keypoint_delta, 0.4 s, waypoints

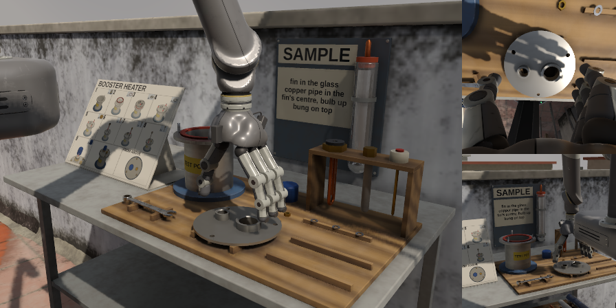R 12 296 783, 1 100 -1, 77 -1 -63, 151, tips 0 -88 176, 30 86 178, 0 86 178, -30 86 178. Base. Camera 385, 0 26 97, 100 0 0

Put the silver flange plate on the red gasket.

R502536499509500492492500509t500506500i500494500m500493500r500494500 B500500500
